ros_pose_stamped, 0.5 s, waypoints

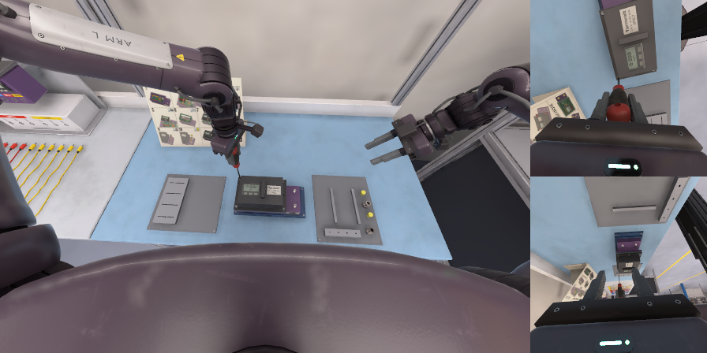R 447 -326 263, 0 67 -75, -100 0 1, 48. L 464 100 222, 0 0 -100, -93 36 0, 33. Base. Head 0 60. Camera 122 -2 693, 49 0 -87, 0 -100 0
right_pose: {position: {x: 0.4469, y: -0.3261, z: 0.2629}, orientation: {x: -0.658, y: 0.663, z: 0.254, w: 0.251}}
right_gripper: {position: 0.0475}
left_pose: {position: {x: 0.4636, y: 0.0995, z: 0.2220}, orientation: {x: -0.564, y: 0.825, z: -0.002, w: 0.000}}
left_gripper: {position: 0.0329}
base: {forward: 0.0000, left: 0.0000, turn_left: 0.000}
head: {pan: 0.001, tilt: 1.051}

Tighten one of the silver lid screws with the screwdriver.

right_pose: {position: {x: 0.4468, y: -0.3260, z: 0.2627}, orientation: {x: -0.658, y: 0.663, z: 0.254, w: 0.250}}
left_pose: {position: {x: 0.4640, y: 0.0996, z: 0.2283}, orientation: {x: -0.638, y: 0.770, z: -0.001, w: 0.000}}
left_gripper: {position: 0.0000}
